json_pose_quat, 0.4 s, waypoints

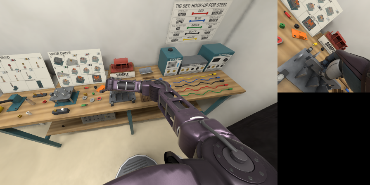R 619 -30 100, 3 -14 -99, 99 -16 5, 0, tips 12 34 103, 19 45 105, 5 46 105, -8 35 47, -18 35 43. Base. Head -19 50. Camera 125 -27 637, 61 -21 -77, -33 -94 0
{"arm": {"position": [0.619, -0.030, 0.100], "rotation": [0.063, 0.761, 0.645, -0.035], "gripper": 0.000, "thumb": [0.012, 0.034, 0.103], "index": [0.019, 0.045, 0.105], "middle": [0.005, 0.046, 0.105], "ring": [-0.008, 0.035, 0.047], "little": [-0.018, 0.035, 0.043]}, "base": [0.000, 0.000, 0.000], "head": [-0.333, 0.874]}

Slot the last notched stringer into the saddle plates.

{"arm": {"position": [0.619, -0.029, 0.094], "rotation": [0.070, 0.761, 0.645, -0.030], "thumb": [0.018, 0.071, 0.078], "index": [0.015, 0.023, 0.092], "middle": [0.003, 0.024, 0.090]}}
